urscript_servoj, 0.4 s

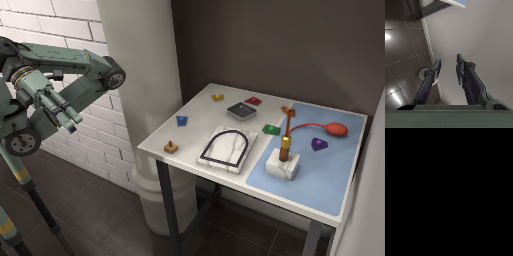R joints -18 104 24 137 80 110 -156, 432 -244 296, 50 -58 -64, 33 -56 76, 34. Torso joints 593. Base. Camera 563 -943 698, 22 79 -58, 95 -31 -7
servoj([-0.3107, 1.8144, 0.4109, 2.3894, 1.3911, 1.9162, -2.7264])
rq_move(182)
set_torso([0.593])
set_base([0.000, 0.000, 0.0000])

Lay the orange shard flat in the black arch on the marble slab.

servoj([-0.3104, 1.8133, 0.4124, 2.3891, 1.3920, 1.9159, -2.7255])
set_base([0.030, -0.035, 0.0230])
